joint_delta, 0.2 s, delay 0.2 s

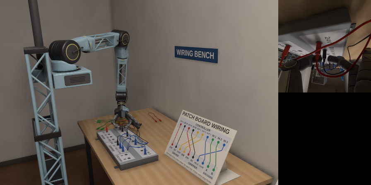R joints -30 79 9 99 -42 52 95, 431 167 67, -25 -66 -71, 94 -33 -3, 15, tips 0 -20 158, 30 121 161, 0 18 160, -30 122 159. Torso joints 826. Base. Camera -149 -1488 765, 39 89 -24, 91 -41 -5

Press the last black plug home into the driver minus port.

R544370533623464406521501t500499500i500504497m500500500r500503498 B500500500
